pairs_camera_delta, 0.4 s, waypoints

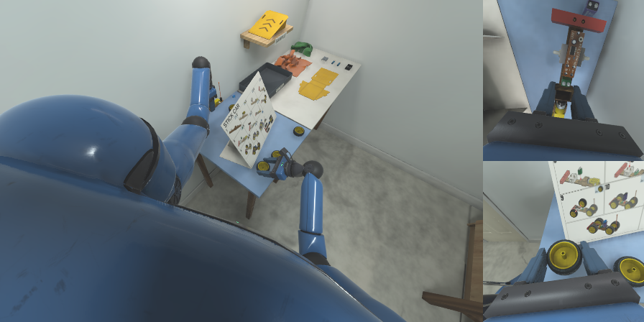R 102 26 755, -73 -4 68, 46 -77 45, 64. L -175 -298 892, 0 51 86, -77 -55 32, 32. Base. Camera 1556, 0 -51 -86

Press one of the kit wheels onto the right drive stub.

R: position x=+0 y=+0 z=+0 rotation rx=+0.0 ry=+0.1 rz=+0.1 grip=-10 | L: position x=+0 y=+0 z=-1 rotation rx=+0.1 ry=+0.0 rz=+0.0 grip=-32 | base forward=+3 left=-19 turn_left=+2.0
